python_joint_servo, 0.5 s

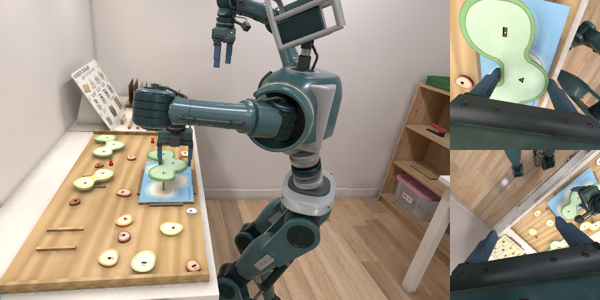R joints 146 33 -105 103 -42 98 -113, 333 -116 399, 0 0 -100, 0 100 0, 110. L joints 100 42 -109 119 90 -76 11, 382 149 87, 0 1 -100, -90 -43 0, 88. Torso joints 397. Base. Camera -58 969 574, 28 -86 -42, -94 -34 9
right.servo_j([2.547, 0.581, -1.826, 1.800, -0.724, 1.704, -1.972])
right.gripper.move(0.110)
left.servo_j([1.747, 0.741, -1.900, 2.080, 1.579, -1.330, 0.190])
left.gripper.move(0.088)
torso.move(0.397)
base.move(0.000, 0.000, 0.000)

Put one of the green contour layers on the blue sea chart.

right.servo_j([2.555, 0.575, -1.821, 1.777, -0.716, 1.724, -1.979])
left.servo_j([1.682, 0.717, -1.965, 2.054, 1.490, -1.253, 0.208])
left.gripper.move(0.077)
torso.move(0.389)
